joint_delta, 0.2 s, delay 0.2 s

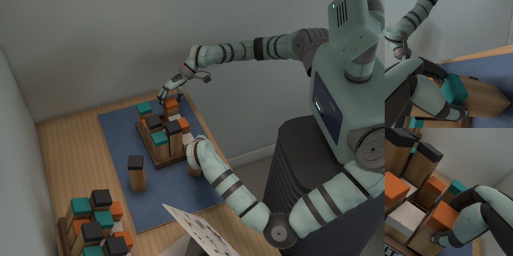R joints 18 52 -3 111 74 -64 32, 529 -301 117, 20 26 -94, 94 21 26, 40, tips 12 11 105, 17 64 105, 3 64 106. L joints 59 23 -43 90 103 -80 -38, 479 -66 115, 22 -25 -94, 40 91 -14, 48, tips 13 -9 105, 18 -69 106, 3 -69 106. Torso joints 214. Base. Camera 641 716 1144, -12 -65 -75, -98 18 1

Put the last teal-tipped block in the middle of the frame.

R496493497493494509489486t502530492i500481496m500489498 L500500500500500500500479t501483498i500512499m500508499 B500500500
